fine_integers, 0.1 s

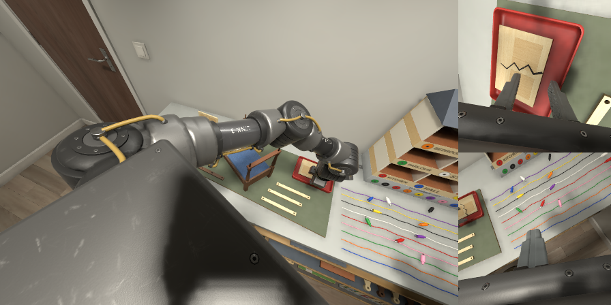R 488 -321 1095, 57 6 -82, 9 -100 -1, 0. L 648 43 852, 40 13 -91, -86 -28 -42, 45. Base. Head 46 53. Camera 102 53 1532, 42 43 -80, 72 -69 0
48824,-32085,109487,-29593,-1359,-9334,0,64810,4326,85234,-22332,16289,-3620,4485,0,0,0,8042,9263

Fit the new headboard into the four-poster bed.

48823,-32075,109497,-29595,-1361,-9338,15,64826,4309,86016,-22338,16287,-3613,4485,-3,0,-1,8035,9258
